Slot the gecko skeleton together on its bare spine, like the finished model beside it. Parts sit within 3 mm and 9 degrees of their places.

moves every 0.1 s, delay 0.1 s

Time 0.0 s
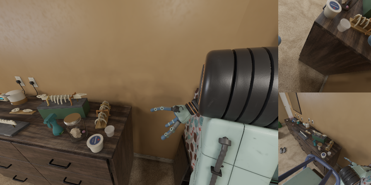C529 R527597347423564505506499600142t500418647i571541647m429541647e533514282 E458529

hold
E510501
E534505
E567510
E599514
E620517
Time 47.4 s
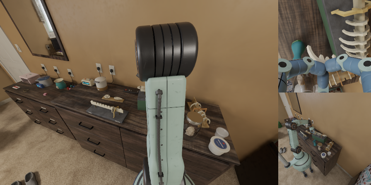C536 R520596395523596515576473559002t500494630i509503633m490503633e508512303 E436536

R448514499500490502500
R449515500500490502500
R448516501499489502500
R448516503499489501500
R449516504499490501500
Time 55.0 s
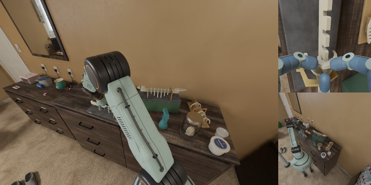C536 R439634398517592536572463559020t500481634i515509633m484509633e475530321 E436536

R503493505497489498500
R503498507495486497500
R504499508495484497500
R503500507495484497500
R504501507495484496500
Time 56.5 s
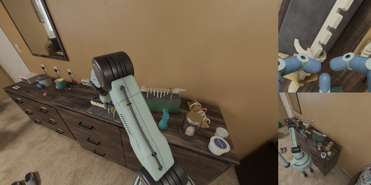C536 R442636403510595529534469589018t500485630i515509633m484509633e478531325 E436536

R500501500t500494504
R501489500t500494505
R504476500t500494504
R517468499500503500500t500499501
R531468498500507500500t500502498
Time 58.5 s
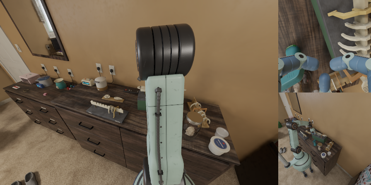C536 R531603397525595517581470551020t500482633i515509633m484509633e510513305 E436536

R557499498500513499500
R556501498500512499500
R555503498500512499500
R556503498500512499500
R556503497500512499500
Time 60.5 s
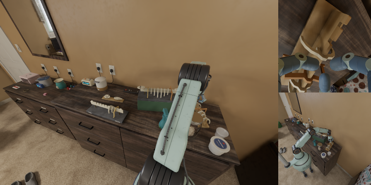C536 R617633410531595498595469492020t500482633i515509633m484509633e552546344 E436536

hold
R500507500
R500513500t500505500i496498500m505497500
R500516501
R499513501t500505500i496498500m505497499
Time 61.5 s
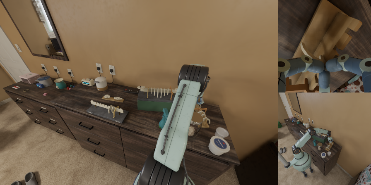C536 R617639411531595498595469492005t500491633i510505633m490505633e553548345 E436536

Rm507497496
R500500499t500503498i494498496m507497496
R500492500i493497496
R500482500i492497495m508497495
R500474500t500502499i491497494m509497494
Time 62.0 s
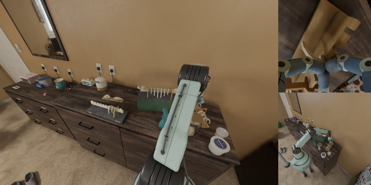C536 R617637410531595498595469493004t500492631i510504633m490504633e553548345 E436536

R500470499m510497493
R498462494t500503498i491497493m510496493
R494456487499499500500t500504498i490496493
R485459477499497500500t500504497i489496492m511495492
R476466469499496501500m512495491
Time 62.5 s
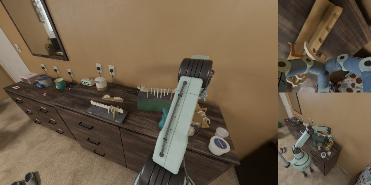C536 R615618406531595498595469494002t500493630i510503632m490503633e549540339 E436536

R467472470500497501500
R460476475499497501500
R455481482499493501500
R452485487499488501500
R450488490498486501500
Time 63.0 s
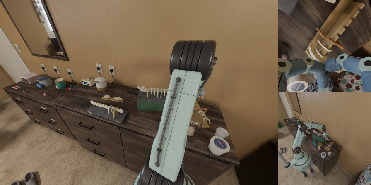C536 R594604393530595501595470504002t500493630i510503632m490503633e534522323 E436536

R448489493498486502500m512496492
R447490496499487502500
R447491497499489501500
R447492497499489501500
R447492497499489502500
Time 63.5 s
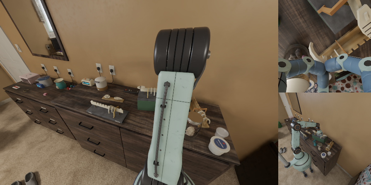C536 R566599390528596506592471528002t500493630i510503632m490503633e520515310 E436536

R447492497499490502500
R447492497499490502500
R447493497499489502500
R446494498499489502500
R446496499499489501500
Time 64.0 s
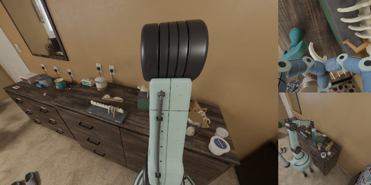C536 R537595389525596511585473546002t500493630i510503632m490503633e512512300 E436536

R446498500499488501500i488497492
R447502502499488502500
R447504503500489502500
R447506504500490502500
R447508504499490502500
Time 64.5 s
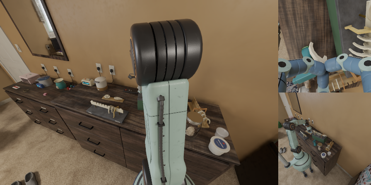C536 R505595389520597515572475564002t500493630i510503632m490503633e506512298 E436536

R448512506499490501500
R449514507500490501500
R449516508499490502500
R449517508499490502500
R451518508500490501500
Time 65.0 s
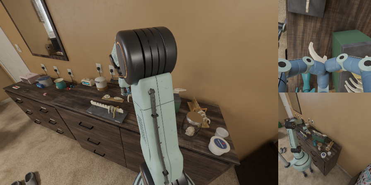C536 R479602393516597516561477576002t500493630i510503632m490503633e500514305 E436536

R451518508500490501500
R450518509500490502500
R450518509499490502500
R451519508499489502500
R452520508500489502500
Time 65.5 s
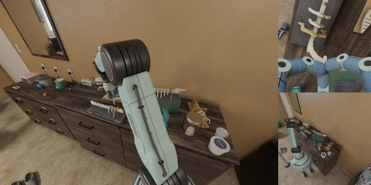C536 R452612397512598517545479587002t500493630i510503632m490503633e489521316 E436536

R459523507500491501500
R467528506500493501500
R480530504500496501500m512497491
R490528501
R497518500
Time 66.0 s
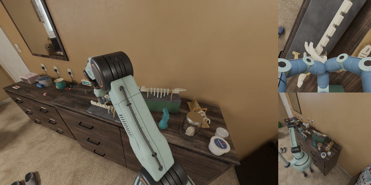C536 R435626400509598518534480592002t500493630i510503632m490503633e477531324 E436536

Rt500504498
hold
hold
hold
R500500501496500502500
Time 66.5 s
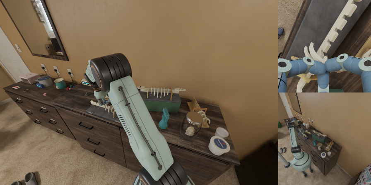C536 R434629400508598519534480592002t500494630i510503632m490503633e476532326 E436536

R500500501491500504500
R501500501489500504500i488497492
R501500501489500504500
R500501501489500504500
R500501501490500504500
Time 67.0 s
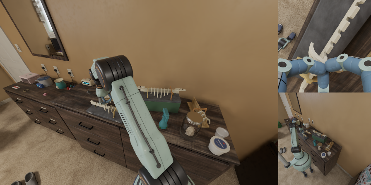C536 R434629400502600502535497594002t500494630i510503632m490503633e477535330 E436536

R500500501494500503500
hold
hold
hold
hold
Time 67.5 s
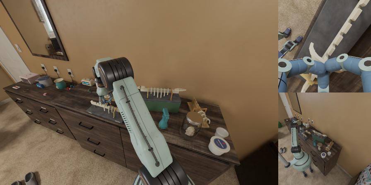C536 R434629400498600495535505594002t500494630i510503632m490503633e477538334 E436536

R501502500
R501503500499500501500
R501505500
R500506500
R500508500
R500510500
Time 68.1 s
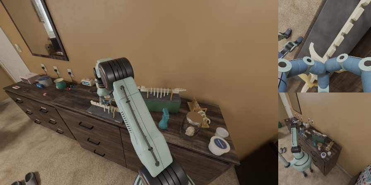C536 R434631400498600494535507594002t500494630i510503632m490503633e477539335 E436536

R500511500
R500511500
R500512500
R500511500
R500507500t500504497i488498492m513498492
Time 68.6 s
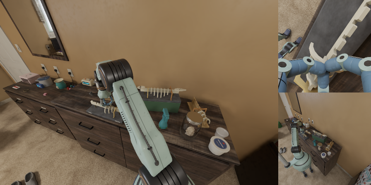C536 R434636400498600494535506594002t500494630i510503632m490503633e477540336 E436536

hold
R501502500
Rt500503498
R500502500
Ri491498494m509498494
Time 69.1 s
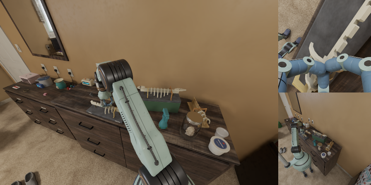C536 R434637400498600494535506594002t500494630i510503632m491503633e476541336 E436536

Rt500501499i497499498m503499498
Rt500499500i501501500m499501500
Rt500497500i503502500m497502500
Rt500495500i505503500m495503500
Rt500492501i505504500m493505500
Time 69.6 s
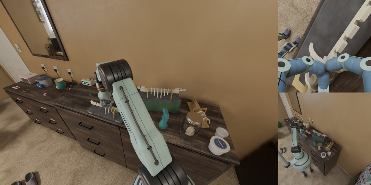C536 R434638400498600494535506594005t500492630i512504632m490504632e476541336 E436536

Rt500492502m493506501
Rm493506502
Rm494504503
R501499500t500499501i500501500m495503503
R501497501
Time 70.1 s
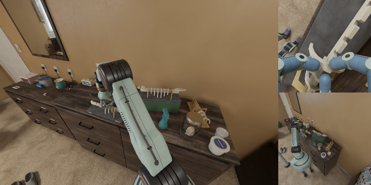C536 R434638400498600494535506594019t500483632i516508632m485510631e476541336 E436536

R503495509m496501503
R506494516m499499501
R505502513m502498500
R501509505m504498499
R500508501m503498499
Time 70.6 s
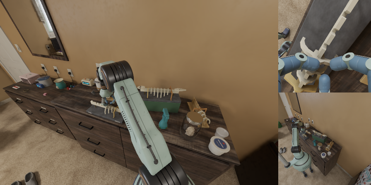C536 R436637405497600494535507594021t500483632i516508632m482510634e477543338 E436536

Rt500499501
Rt500498502
Rt500497503
Rt500497504
Rt500496504
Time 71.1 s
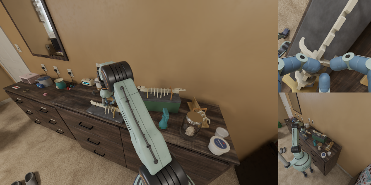C536 R436638405497600494535507594018t500484630i516508632m484509633e477543339 E436536

Rt500496505
hold
Rt500495505
Rt500495505
hold
Rt500495505
Rt500494506
hold
hold
Rt500494506
hold
hold
Rt500493506
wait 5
Rt500493506
hold
hold
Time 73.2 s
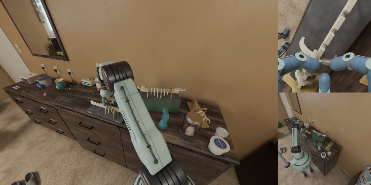C536 R436637405497600494535507594020t500482633i516508632m484509633e477543339 E436536

hold
hold
Rt500493506
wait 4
Rt500493505
hold
hold
Rt500494505
hold
hold
Rt500495504
hold
hold
Rt500496504
hold
hold
hold
Rt500496504
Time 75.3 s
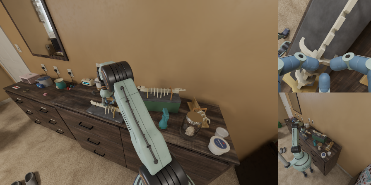C536 R436637405497600494535507594020t500482632i516508632m484509633e477543339 E436536

hold
hold
hold
Rt500497504
hold
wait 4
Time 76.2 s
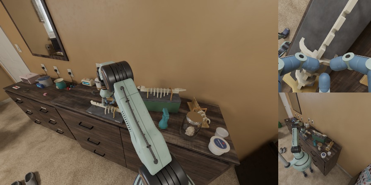C536 R436637405497600494535507594019t500483632i516508632m484509633e477543339 E436536

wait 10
R501491500
R504477499t500496503
R516468497501503499500t500500499
R530468494501506498500t500503497
R541474492501509498500
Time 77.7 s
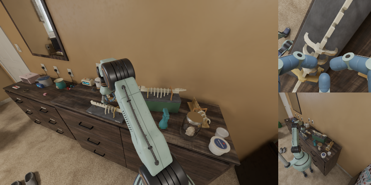C536 R439629404498600494536506593022t500479635i516508632m484509633e480539336 E436536

R548480491501510498500
R551481490502511497500
R552481489502511496500
R551482490501511496500
R551482490501511497500
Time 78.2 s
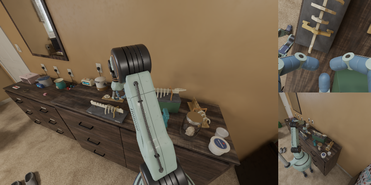C536 R465617399501600498553501585020t500482633i516508632m484509633e493525325 E436536

R552482490501511497500
R553483490501511496500
R553485490501510496500
R553487490501510497500
R553489490501510497500
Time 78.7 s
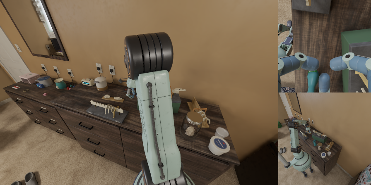C536 R493608394506600500569496572020t500482633i516508632m484509633e503517314 E436536

R554491490502511496500
R554494490502511496500
R554496490501512496500
R555499490501512496500
R555501490502512496500
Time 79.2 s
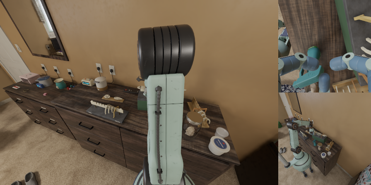C536 R523603388511599501583490556020t500482633i516508632m484509633e510513306 E436536

R555503490502512496500
R555505490502512497500
R554506490502511497500
R554506490501511496500
R554506490501511496500
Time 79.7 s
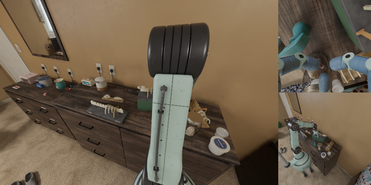C536 R553605382516599502592484536020t500482633i516508632m484509633e517513305 E436536

R555507490502511496500
R555507490502512496500
R554508490502514496500
R552510491502515495500
R550512492502515495500
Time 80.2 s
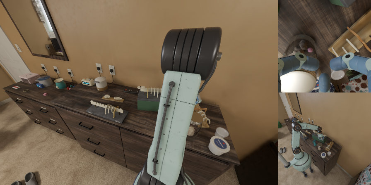C536 R583609376522598500597478513020t500482633i516509632m484509633e526515309 E436536

R549516492502511496500
R549521492501506498500
R543531492501504498500
R534540494501504498500
R519541496500503498500
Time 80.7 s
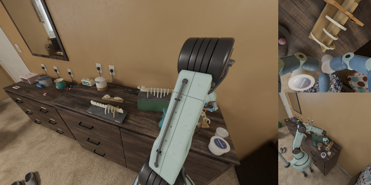C536 R609619372526596498596473495020t500482633i516509632m484509633e540520316 E436536

R506534499500501499500
R500520500
hold
hold
R500500500
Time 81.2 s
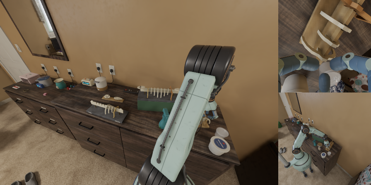C536 R614633370528596498596472492020t500482633i516509632m484509633e546525321 E436536

R500502501
R500507501
R500513500t500505500i496498500m505497500
R500515499
R500513500i496498500m505497500
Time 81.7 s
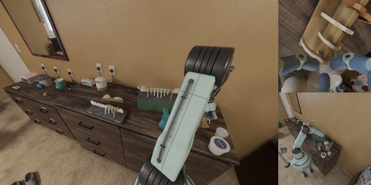C536 R614637370528596498596472492015t500485633i514508632m486508633e548526323 E436536

R500507500t500504500i496498500m505497499
Rt500504500i496498500m505497499
R500501500t500504500i496498500m504498500
Rt500500499i499500499m501500499
Rt500502498i495498496m505498496
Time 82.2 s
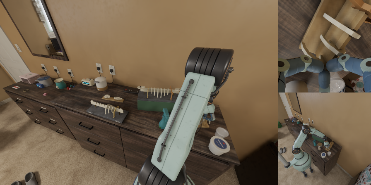C536 R614639371528596498596472492006t500490633i510506633m491505634e548527324 E436536

Rt500504496i492496493m508496493
R500500500t500505496i491495493m510495493
R500491500t500505497
R500481500t500503499
R500475500
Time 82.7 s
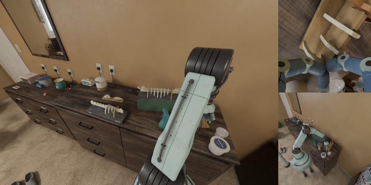C536 R614638370528596498596472492003t500493629i510504632m491503632e548526323 E436536

R499470501
R495462502
R489454502500499500500
R480453503500496500500
R471455505500494501500
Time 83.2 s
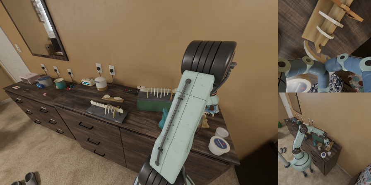C536 R611620371528596498596472493003t500493630i511503632m491503632e541521316 E436536

R464460507499493501500
R460465507499493501500
R456471508499494501500
R453476508499494501500
R450482508499491501500
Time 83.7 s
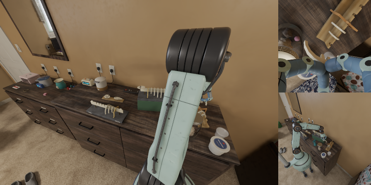C536 R592599374527596501596473505003t500493630i511503632m491503632e527514307 E436536

R449487508499488501500
R448492509499486502500
R447497509499487502500
R447501509500488502500
R447503509500489502500
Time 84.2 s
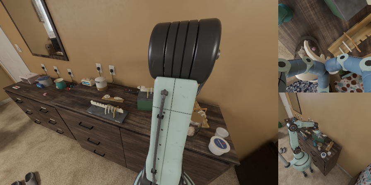C536 R564592379526597505593474526003t500493630i511503632m491503632e516511299 E436536

R447503510499489502500
R447504510499489501500
R447504509500489501500
R446504509500489502500
R447505509499490502500
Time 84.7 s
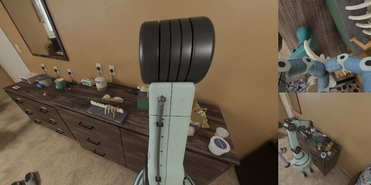C536 R535594384523597509586475545003t500493630i511503632m491503632e510511296 E436536

R448507509499490502500
R448508509500489502500i491497494
R448509509500489502500
R448510509499490502500
R448511510499490501500
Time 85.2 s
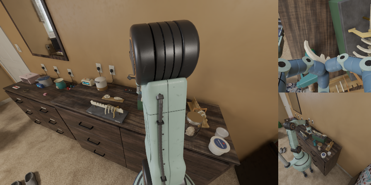C536 R506598389519597512576478561003t500493630i511503632m491503632e506512300 E436536

R448512510500490501500
R448513509500490502500t500503498
R449513508500489502500
R449515509499489502500
R449515509499490502500
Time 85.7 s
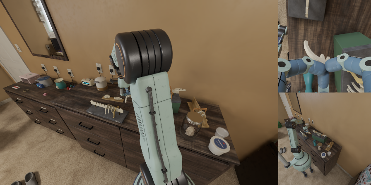C536 R477604394515598514563479575002t500493629i511503632m491503632e498516309 E436536

R449516509500490501500
R449515509500490501500
R449515509500489502500
R450515509500489502500
R452516508499490502500
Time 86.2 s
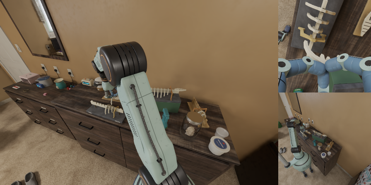C536 R449612399511598515548481586002t500493629i511503632m491503632e486524319 E436536

R458521507499491501500
R466526506500492501500
R478529504
R490529502
R497518500
